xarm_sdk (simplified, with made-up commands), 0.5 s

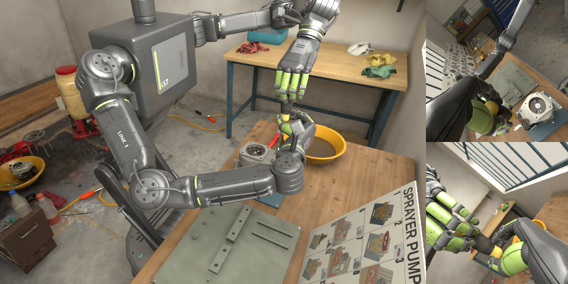R 464 7 1087, -73 69 -1, 69 73 -2, 20, tips 15 30 124, 23 65 126, 6 66 125, -9 40 58, -21 40 53. L 453 13 1148, 0 0 -100, 14 99 0, 20, tips 15 -30 124, 21 -63 125, 4 -67 126, -13 -59 122, -28 -61 109. Base. Camera 604 -639 1476, -40 70 -60, 87 48 -2
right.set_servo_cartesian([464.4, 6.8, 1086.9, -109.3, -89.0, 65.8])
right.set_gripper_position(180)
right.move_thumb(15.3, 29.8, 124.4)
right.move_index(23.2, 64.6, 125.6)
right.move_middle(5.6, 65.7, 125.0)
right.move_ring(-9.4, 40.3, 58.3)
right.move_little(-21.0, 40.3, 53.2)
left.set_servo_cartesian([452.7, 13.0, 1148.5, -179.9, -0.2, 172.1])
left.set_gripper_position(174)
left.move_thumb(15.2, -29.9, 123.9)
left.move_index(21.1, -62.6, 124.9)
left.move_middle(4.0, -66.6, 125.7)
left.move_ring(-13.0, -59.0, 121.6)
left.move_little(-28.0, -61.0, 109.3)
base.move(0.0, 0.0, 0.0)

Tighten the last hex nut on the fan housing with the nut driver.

right.set_servo_cartesian([464.5, 6.8, 1086.8, -110.8, -89.0, 67.3])
right.set_gripper_position(48)
right.move_thumb(17.4, 56.9, 113.4)
right.move_index(21.4, 49.9, 121.1)
right.move_middle(5.3, 53.0, 119.9)
right.move_ring(-9.5, 40.8, 57.2)
right.move_little(-20.8, 40.4, 51.6)
left.set_servo_cartesian([452.6, 12.8, 1148.5, -179.9, -0.2, 172.2])
left.set_gripper_position(374)
left.move_thumb(15.0, -14.8, 123.7)
left.move_index(21.4, -77.2, 125.4)
left.move_middle(4.1, -79.9, 125.3)
left.move_ring(-13.1, -74.9, 121.8)
left.move_little(-28.0, -75.3, 109.4)
base.move(0.1, 0.0, 0.0)
